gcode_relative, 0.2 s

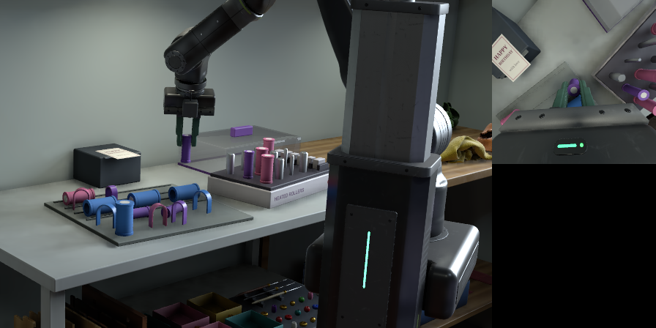R 219 540 126, 22 13 -97, 52 -86 0, 21. Base. Camera -1404 -274 514, 90 37 -23, 39 -92 6

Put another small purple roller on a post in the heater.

G91 G1 X29.4 Y-26.9 Z17.8 A0.0 B0.0 C0.0 S0.4
